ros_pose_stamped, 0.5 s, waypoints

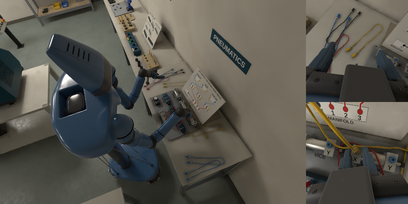R 609 -42 871, 53 21 -82, 38 -93 0, 26. L 504 371 1018, 72 26 -64, 34 -94 0, 94. Base. Camera 175 -661 2134, 12 56 -82, 93 -34 -10
right_pose: {position: {x: 0.6087, y: -0.0423, z: 0.8708}, orientation: {x: -0.936, y: -0.183, z: -0.294, w: 0.057}}
right_gripper: {position: 0.0264}
left_pose: {position: {x: 0.5036, y: 0.3711, z: 1.0180}, orientation: {x: -0.892, y: -0.158, z: -0.417, w: 0.074}}
left_gripper: {position: 0.0940}
base: {forward: 0.0000, left: 0.0000, turn_left: 0.000}

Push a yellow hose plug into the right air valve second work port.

right_pose: {position: {x: 0.5987, y: -0.0479, z: 0.9098}, orientation: {x: -0.936, y: -0.192, z: -0.290, w: 0.051}}
left_pose: {position: {x: 0.5040, y: 0.3712, z: 1.0174}, orientation: {x: -0.892, y: -0.158, z: -0.417, w: 0.074}}
